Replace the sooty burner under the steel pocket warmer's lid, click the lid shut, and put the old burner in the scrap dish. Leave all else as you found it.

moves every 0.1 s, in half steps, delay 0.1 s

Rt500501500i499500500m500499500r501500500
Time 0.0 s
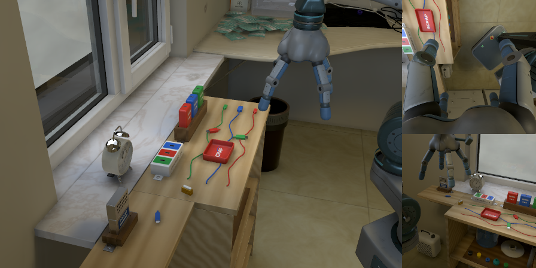C530 R556600469500600500547500412160t500407658i593500658m500593658r407500658e620544442

R490502497500504500500t500512500i488500500m500488500r512500500e488502485
R474508493500512500500e466508462
R454512486500520500500t500511499i489500499m500489499r511500499e444510440
R444514479500524500500t500510499i490500499m500490499r510500499e439508444
R443512475502526499500t500511500i489500500m500489500r511500500e446502467
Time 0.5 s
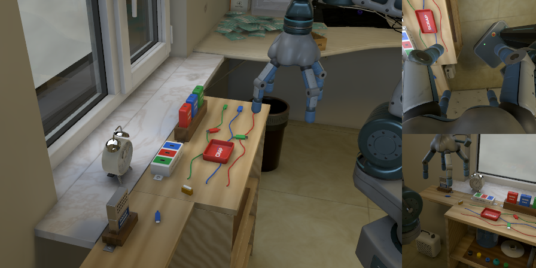C530 R548603467500600499536500407138t500422657i579500657m500579657r421500657e611545433

R442510478502528499500t500513500i488500500m500488500r512500500
R441514480500528500500t500513500i488500500m500488500r512500500
R439518481500528500500t500512500i488500500m500488500r512500500
R439518481500528500500t500512500i488500500m500488500r512500500
R438518479501526502500t500512500i488500500m500488500r512500500
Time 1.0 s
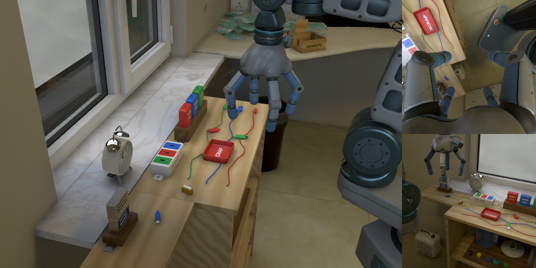C530 R532607462501600499511499401102t500441657i562500658m500562658r438500658e598544432

R439518481501526502500t500512500i488500500m500488500r512500500
R441518480500526500500t500512500i488500500m500488500r512500500
R441518480500528500500t500512500i488500500m500488500r512500500
R441518480501528502500t500510500i488500500m500488500r512500500
R441516480501526502500t500505500i489500500m500489500r511500500
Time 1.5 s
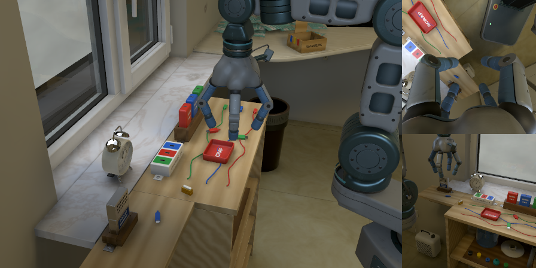C530 R516612457500600500486500401066t500459657i545500658m500545658r455500658e584543432

R441518480500526500500t500503500i494500500m500494500r506500500
R439518481500528500500i498500499m500498499r502500499
R439518481501528502500t500507499i492500498m500492498r508500498
R441516480501526502500t500501500i499500500m500499500r501500500
R441518480501526502500t500499500
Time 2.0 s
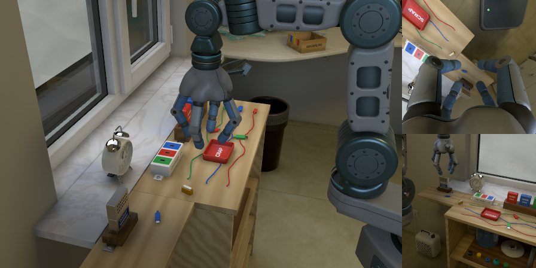C530 R499617451500600500460500408051t500465657i536500657m500536657r464500657e569545431

R439518481500528500500
R439518481500528500500
R441518480501526502500
R441518480501526502500
R441518480501528502500
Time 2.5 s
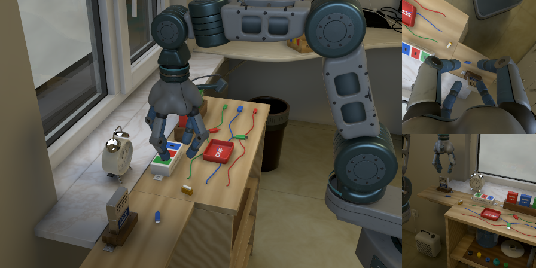C530 R485621447500600500441500420056t500462657i537500657m500537657r463500657e554549429

R439518481500528500500
R441516480500526500500
R441518480501526502500
R441518480501528502500
R439518481501528502500
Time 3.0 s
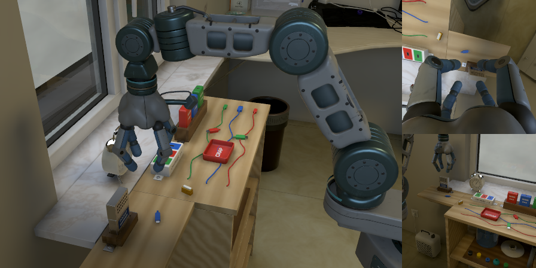C530 R469626441501600500422500437056t500462657i537500657m500537657r463500657e539557427

R441526482501526502500
R448538484501522502500
R463544489501516502500
R481542495500508500500
R495528498
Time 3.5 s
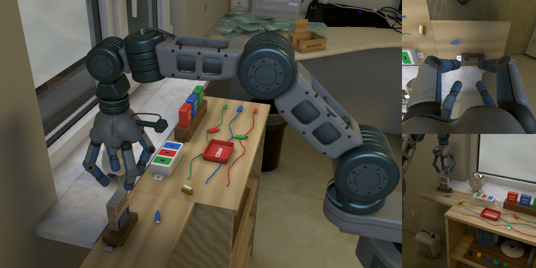C530 R458635438501600500413501451056t500462657i537500657m500537657r463500657e529566425

hold
hold
hold
hold
R493512492
R487526484499502503500
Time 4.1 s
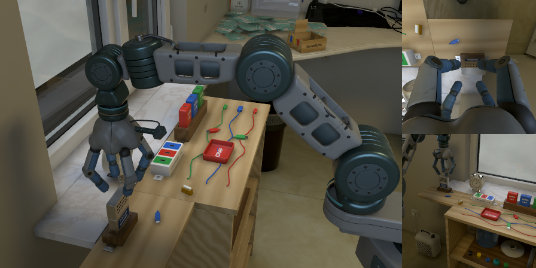C530 R458637438500600500413500451056t500462657i537500657m500537657r463500657e528566425

R487544484
R494550491
R499544498
R499532498
R500518500
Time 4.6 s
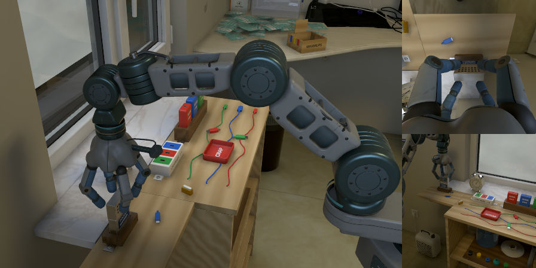C530 R456647435499600500412499452056t500462657i537500657m500537657r463500657e526569424

hold
hold
hold
R500498500502498499500
R498498501t500505500i495500500m500495500r505500500
hold
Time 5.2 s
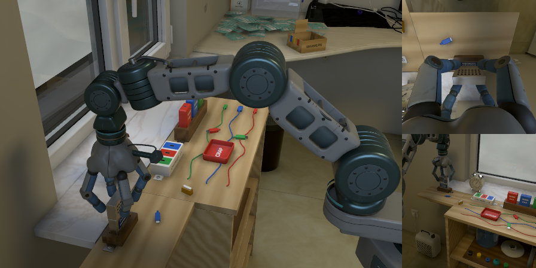C530 R456649435500600500413500451054t500463657i537500657m500537657r463500657e526569424

Ri495500500m500495500r505500500
Rt500505500i495500500m500495500r505500500
Rt500505500i495500500m500495500r505500500
Rt500505500i495500500m500495500r505500500
Rt500505500i495500500m500495500r505500500
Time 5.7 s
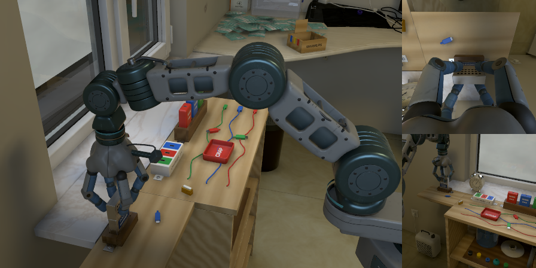C530 R456649435500600500413500451040t500471657i530500657m500530657r470500657e526569424

Rt500505500i495500500m500495500r505500500
Rt500502500i495500500m500495500r505500500
Rt500505498i492500497m500492497r508500497
Rt500516492i476500487m500476487r524500487
Rt500526486i463500476m500462476r537500476
R500496500t500527484i460500472m500460472r540500472
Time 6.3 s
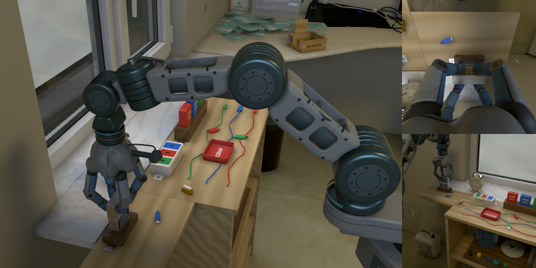C530 R455649435500600500413500451029t500476656i524500657m500524657r476500657e526569424

R500484500i461500473r539500473
R500472500
R503478501
hold
R500500500499500498500
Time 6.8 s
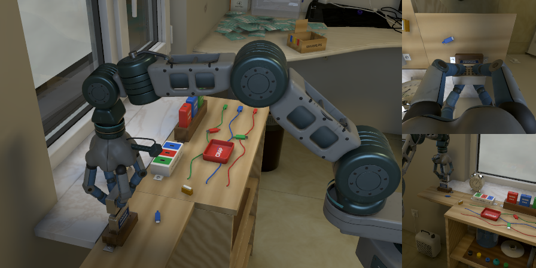C530 R456645436499600500413500451028t500477656i523500656m500524656r477500656e526568424

hold
hold
hold
R502482499t500521489i467500479m500466479r533500479
R506462498t500518491i471500483m500470483r530500483
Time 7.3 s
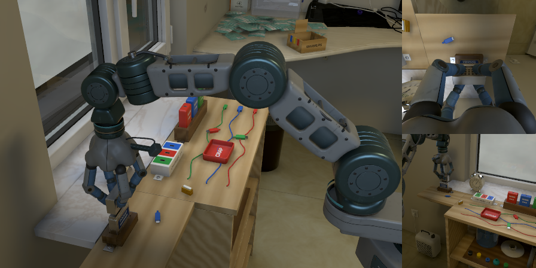C530 R456644435500600500413500451028t500477656i523500656m500524657r477500656e526568424

R528452493t500516492i474500485m500473485r527500485
R551456487t500515493i476500487m500475487r525500487
R571478479t500514494i477500488m500477488r523500488
R579508476t500513494i478500489m500478488r522500489
R562542482i479500489m500479489r521500489
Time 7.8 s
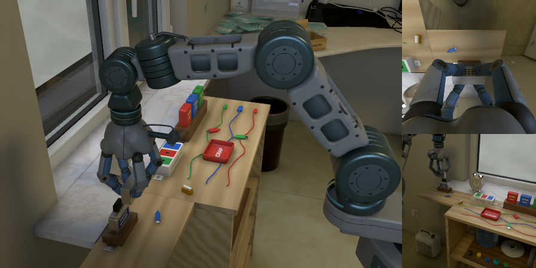C530 R469637431500600500413500451029t500476656i524500657m500524657r476500657e539556421

R538564492t500512495i480500490e515492505
R514578497m500480490r520500490e491508510
R504580499
R502578499
R500574500i481500490r519500490
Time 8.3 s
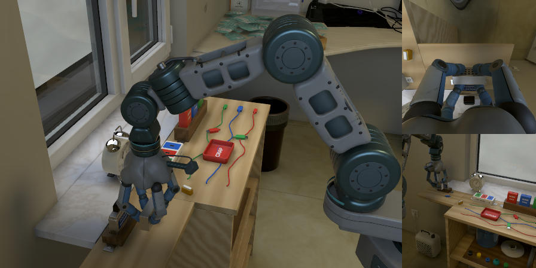C530 R474656430500600500413500451029t500476656i524500657m500524657r476500657e537558422

R500556500
R500536500
R502518499m500481490
R500506500
hold
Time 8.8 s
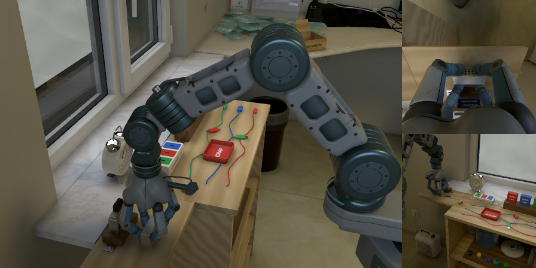C530 R474665430500600500413500451030t500475657i525500657m500525657r475500657e534560423

hold
Rt500506498i490500496m500490496r510500496
Rt500501500i500500501m500500501r500500501
Rt500498500i502500500m500502500r498500500
Rt500496500i504500500m500504500r496500500
Rt500492500i508500500m500507500r493500500
Rt500491500i509500500m500509500r491500500
Rm500506500r493500500
Rt500498500i503500500m500503500r497500500
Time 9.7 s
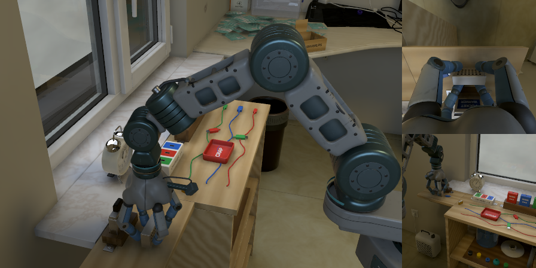C530 R474665430500600500413500451049t500466657i534500657m500534657r466500657e534561423

R500488500
R500468500
R500440500500496500500
R500414500500488500500
R496404501500480500500
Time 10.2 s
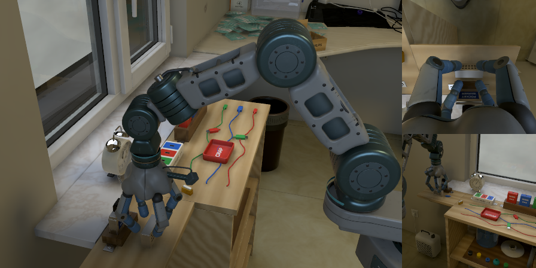C530 R474654430500600500415500448049t500466657i535500657m500534657r466500657e538557422

R491408504500470500500
R479428506500464500500
R467452509500462500500
R457476511500462500500
R454490514499462498500
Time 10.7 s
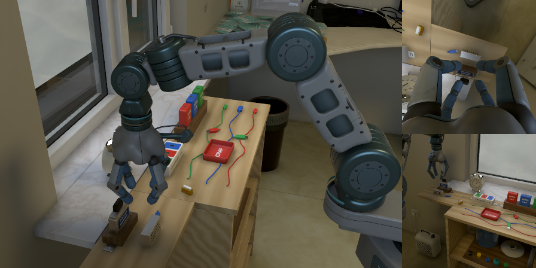C530 R466637432500600500437500422049t500466657i535500657m500534657r466500657e538557423

R452500515500464500500
R452510515500464500500
R459526512501462502500
R471546507501462502500
R483554505501470502500
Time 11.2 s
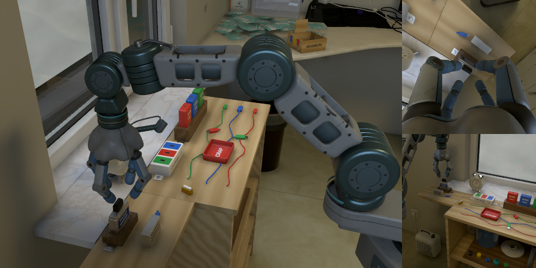C530 R457642435500600500464500407049t500466657i535500657m500534657r466500657e528567426

R494548500500480500500
R500532500500490500500
R500512500
R500502500
hold
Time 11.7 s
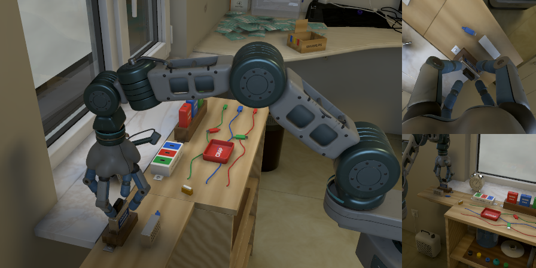C530 R456649435500600500473500404049t500466657i535500657m500534657r466500657e526570426

hold
R500502500t500510500i489500500m500489500r511500500
R500506500t500503500i496500500m500496500r504500500
Rt500504500i495500500m500495500r504500500
Rt500504500i495500500m500495500r505500500
Rt500504500i495500500r504500500
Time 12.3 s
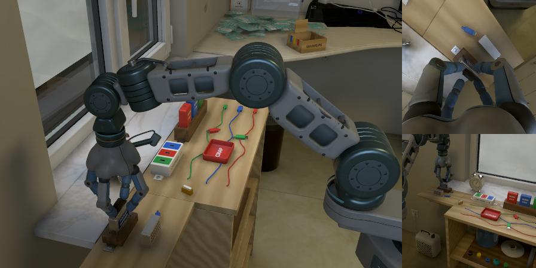C530 R456650435500600500472500404037t500472657i528500657m500528657r472500657e526570426

Rt500504500i495500500m500495500r504500500
Rt500504500i495500500m500495500r505500500
Ri495500500m500495500
Rt500504500i495500500m500500499r505500500
Rt500499500i495500500m500501499r505500500
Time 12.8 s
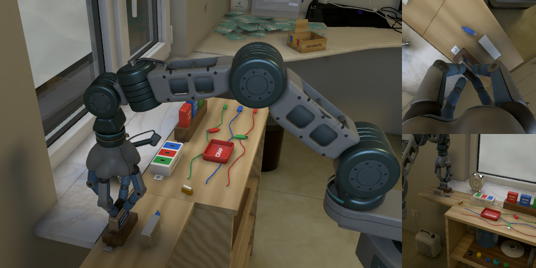C530 R456650435500600500472500404027t500477657i520500657m500523658r479500657e526570426

Ri495500500r505500500
Ri495500500r505500500
Ri495500500r505500500
Ri495500500r505500500
Ri495500500r505500500
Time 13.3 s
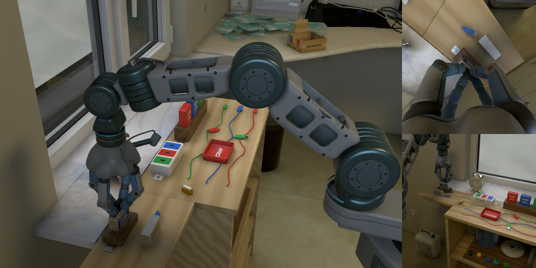C530 R456650435500600500472500404029t500476657i514500658m500524657r485500658e526570426

Ri499500499m500499500r502500499
Rt500511495i483500490m500483492r517500490
Rt500521489i469500478m500469482r531500478
R500500500t500527484i461500467m500461472r540500467
R500496500t500525485m500462473
R500484500i462500468
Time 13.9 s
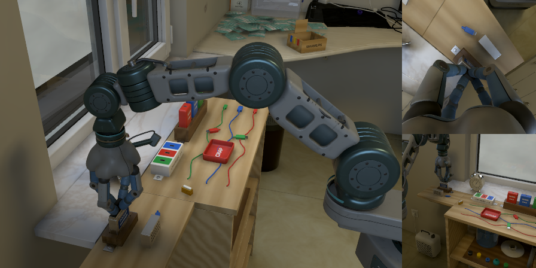C530 R456650435500600500472500404023t500479655i511500657m500521656r487500657e526570426

R500472500
R500478500t500522488i465500472m500465476r536500472
Rt500517491i472500479m500472483r529500479
Rt500516492i472500480m500473484r528500480
hold
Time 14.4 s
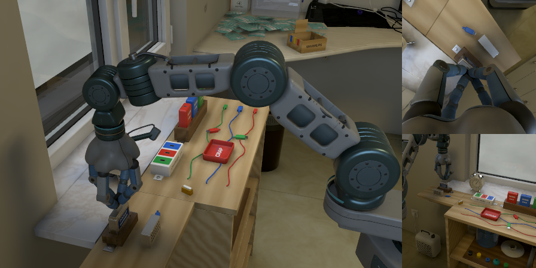C530 R456646435500600500472500404023t500479655i511500657m500521656r487500657e526569426

hold
R507484506500508500500t500513493i476500484m500477487r524500484
R514470518500514500500t500511495i479500487m500480490r521500487
R533474545500516500500t500510496i481500489m500482491r519500489
R548490567500516500500t500509497i483500490m500483492r518500490
R560500582500518500500i484500490m500485492r517500490
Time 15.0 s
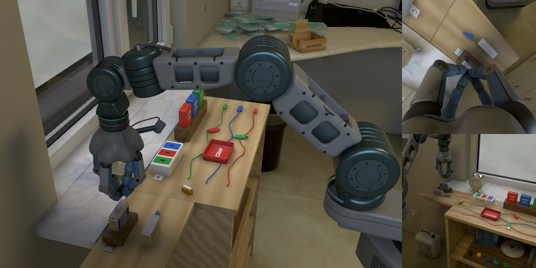C530 R460642441500600500464500407024t500478656i512500657m500521656r487500657e531564430

R563504583500516500500t500508497i484500491m500486493r516500491
R559520578499516498500i485500491
R551540570501516497500t500508496i484500491m500485493
R537560550502518499500m500486493
R525572531500516500500i484500490m500485493r517500490
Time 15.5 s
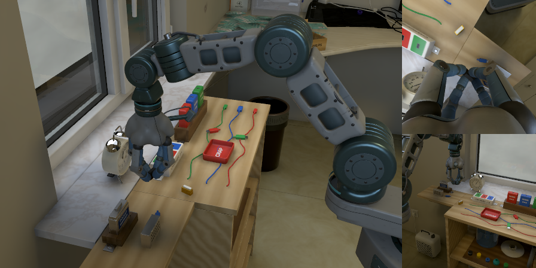C530 R475650462500600500448500414024t500478656i512500657m500522656r487500657e539560439

R513580516500514500500t500510496i482500489m500483492r519500489
R505578507500514500500t500511495i480500488m500481491r520500488
R499562498
R499542498m500481490
R500520500
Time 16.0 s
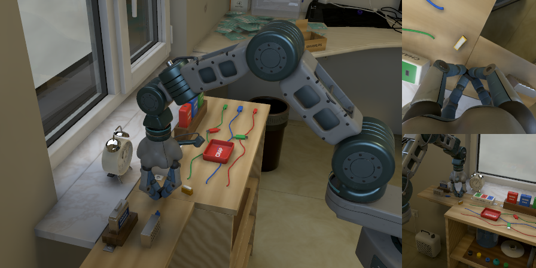C530 R477666464500600500441500419024t500478656i512500657m500521656r487500657e535565442

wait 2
Rt500508496i485500491m500486493r515500491
Rt500503499i495500497m500495498r505500497
Rt500499500i501500500m500501500r499500500
Rt500497500i503500500m500503500r497500500
Rt500495500i505500500m500505500r495500500
Rt500490501i517500500m500509501r483500500
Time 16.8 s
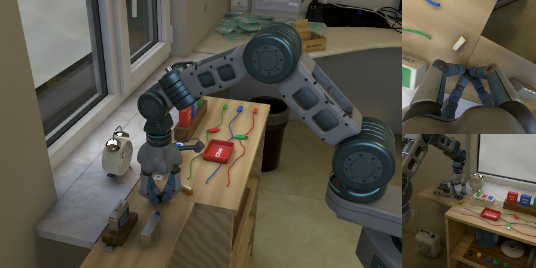C530 R477668464500600500441500419030t500475656i514500657m500525656r485500657e535565442

Rt500493501i520500500m500507501r481500500
Rt500498501i520500500m500506501r481500500
R500498500t500496500i519500499m500510500r482500499
R500480500t500495501i507500501m500511501r494500501
R504458500i499500501r501500501
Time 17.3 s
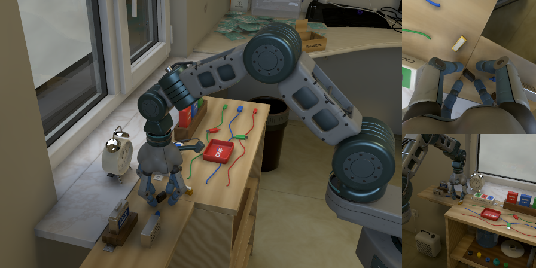C530 R477666464500600500441500419050t500467657i540500656m500536657r461500656e535565442

R523438508500498500500t500499500m500499500e537468502
R547436520500496500500e553460509
R568458531500494500500i498500500m500496500r502500500
R577490532499494498500
R556516521499496498500
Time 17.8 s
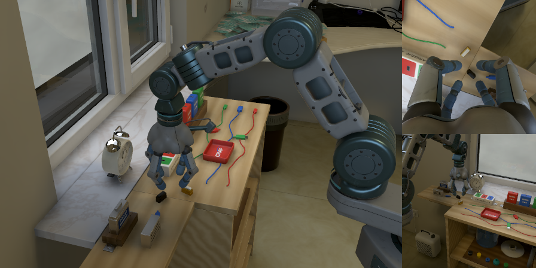C530 R488655469499600500444500417051t500466657i535500657m500536657r465500657e548556444

R529526512m500499500
R508520503
hold
hold
hold
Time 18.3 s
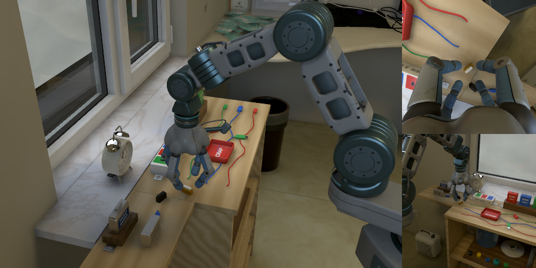C530 R493659471500600500445500417050t500466657i535500657m500535657r465500657e549556445

R500514500
R500528500500502500500
R501536502
R501536502500504500500t500505500i494500500m500494500r506500500
R503526501t500511500i488500500m500488500r512500500
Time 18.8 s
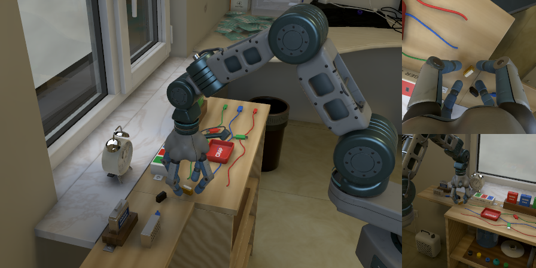C530 R493666471500600500443500418048t500466657i534500657m500534657r466500657e546558447

R500514500t500511500i488500500m500488500r512500500
Rt500512500i488500500m500488500r512500500
Rt500502500i497500499m500496499r504500499
Rt500505497i490500495m500490495r510500495
Rt500509494i481500489m500483490r519500489
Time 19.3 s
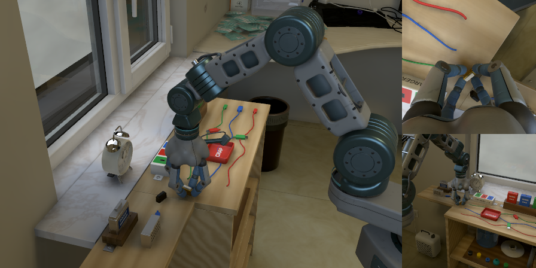C530 R493667471500600500443500418021t500479657i523500657m500519656r478500657e545559447

Rt500516491i472500484m500475485r528500484
R500500500i472500484m500481488r527500484
Rt500508496r527500484
hold
R500498500m500482489
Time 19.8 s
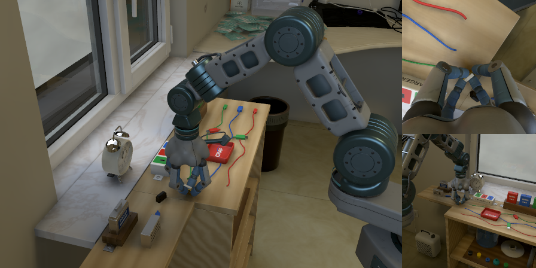C530 R493667471500600500443500418006t500487652i521500656m500513653r479500656e545559447

R500484500t500507496
R500468500
R500462500
R500468500i472500484
R500482500
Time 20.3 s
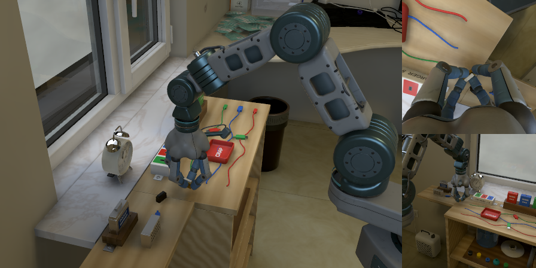C530 R493661472500600500443500418006t500487652i521500656m500512653r479500656e548556445

hold
hold
hold
R495496493500506500500r527501483
R489492489500516500500i472501483r527501483
R483488483500526500500i472501483r527501483
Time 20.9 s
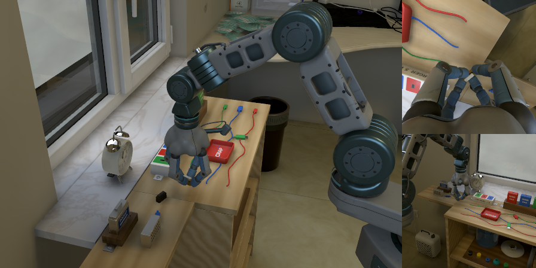C530 R493659471500600500440500420006t500487652i521500656m500512653r479500656e548556445

R479486478500532500500i472501484r527501484
R475484475500534500500i472501484r527501484
R475484473500536500500i472501484r527501484
R475484475500536500500t500506497i472501484r527501484
R475482475500536500500i472501484r527501484
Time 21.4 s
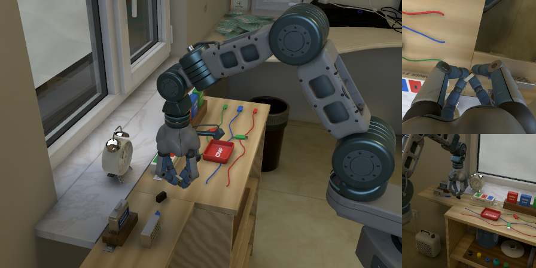C530 R487656465500600500419500441006t500487652i521500656m500512653r479500656e545556440

R475482475500538500500i472501484r527501484
R475482473500538500500i472501483r527501483
R473484474500536500500i472501483r527501483
R475484475500536500500i472501483r527501483
R475484475500536500500i472501484r527501484
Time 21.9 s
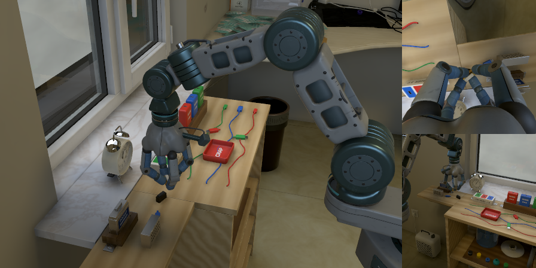C530 R480651458500600500404500471006t500487653i521500656m500512653r479500656e541557435

R475482475501536502500i472501483r527501483
R475482475500536500500i472501483r527502483
R475482473500538500500i472502483r527502483
R473484474500538500500i472502483r527502483
R469484471500536500500i472502483r527502483
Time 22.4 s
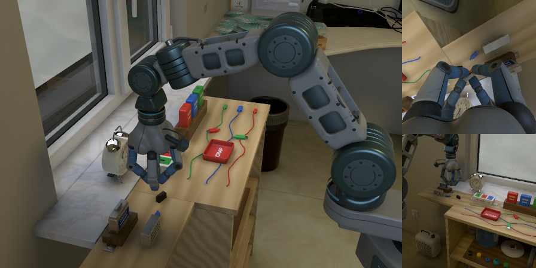C530 R473646452500600500400500505006t500487653i521500656m500512653r479500656e538558430

R457486457500530500500i472502483r527502483
R441488442501524502500i472502483r527502483
R433494434i472502483m500482488r527502484
R440500440500504500500i472502483r527502484
R459512460i472502483r527502484
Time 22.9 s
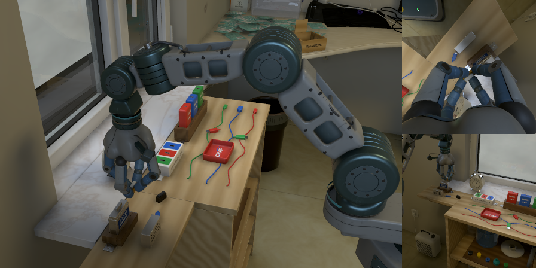C530 R460644439500600500403500525006t500487653i521500656m500512653r479500656e528566423

R479522478i472502483r527502484
R493516494i472502483r527502484
R499506498i472502483r527502484
Ri472502483r527502484
Ri472502483r527502484
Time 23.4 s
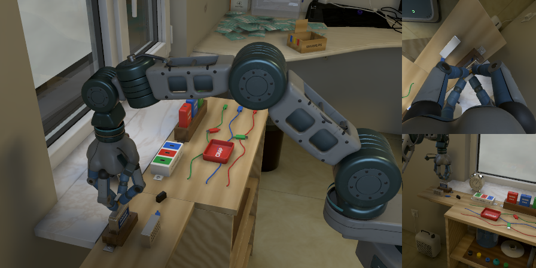C530 R456647435500600500403500525006t500487653i521500656m500512653r479500656e526568422

Ri472502483r527502484
Ri472502483r527502484
Ri472502483r527502484
Ri472502483r527502484
Ri472502483r527502484
R498500501499502498500i472502483r527502484
R498502501498504494500i472502483r527502484
R498504501497504493500i472502483r527502484
R498504501497502493500i472503483r527503484
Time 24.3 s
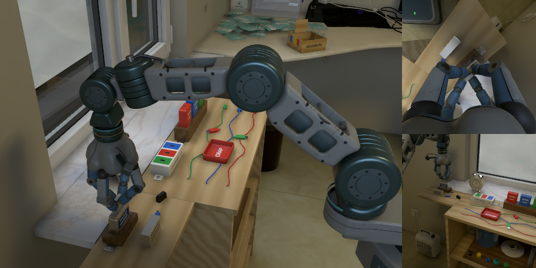C530 R456647435504600499404504527006t500487653i521500656m500512653r479500656e524571422

R500506500i472503483r527503484
R500510500499502498500i472503483r527503484
R500508500i472503483r527503484
Ri472503483r527503484
Rt500506497i472503483r527503484
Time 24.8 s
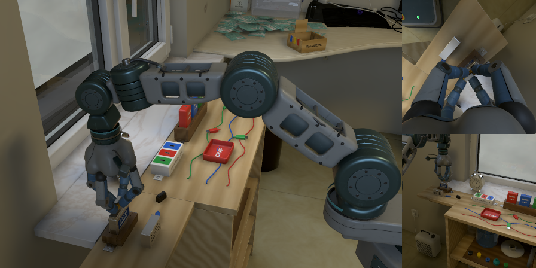C530 R456649435505600498404506528006t500487653i521500656m500512653r479500656e522573423

Ri472503483r527503484
Ri472503483r527503484
Ri472503483r527503484
R498500501499500498500i472503483r527503484
R499500503i472503483r527503484
R499500503499500496500i472503483r527503484
R501500502497500497500i472503483r527503484
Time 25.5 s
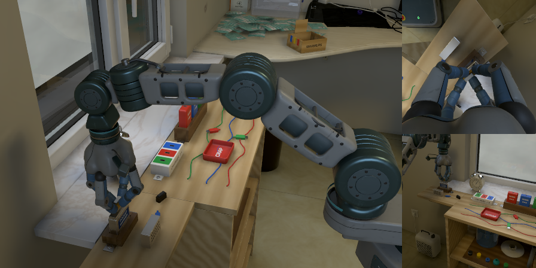C530 R455649435506600498404507528006t500487653i521500656m500512653r479500656e521575423

R499500503i472503483r527503484
R499500503497498499500i472503483r527503484
Ri472503483r527503484
R499502503497500499500i471503483r527503484
R501506502i471503483r527503484
